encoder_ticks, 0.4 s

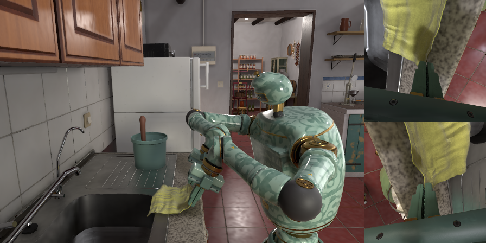R joints 114 6 -92 108 113 -119 62, 488 26 39, 48 -8 -88, 86 -16 48, 2. L joints 101 53 -77 128 102 -105 7, 517 189 40, 46 -8 -88, -87 16 -47, 1. Torso joints 208. Camera 665 983 475, -15 -97 -20, -99 15 -2
3349,2115,1003,3275,3332,689,2749,2,3196,2649,1169,3502,3213,854,2124,1,208

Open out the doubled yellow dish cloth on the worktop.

3352,2087,960,3330,3312,700,2833,0,3156,2693,1156,3594,3146,872,2168,0,208
